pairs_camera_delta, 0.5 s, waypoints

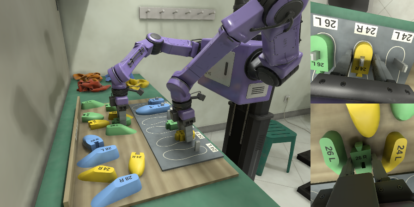R -149 75 843, -1 92 38, -34 -36 87, 44. L 118 120 735, 16 89 43, 30 37 -88, 51. Base. Camera 1249, 1 -92 -38

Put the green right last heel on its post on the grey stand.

R: position x=+51 y=-62 z=-12 rotation rx=+0.0 ry=+0.0 rz=+0.0 grip=-10 | L: position x=-16 y=-32 z=-26 rotation rx=+0.2 ry=-6.2 rz=-2.7
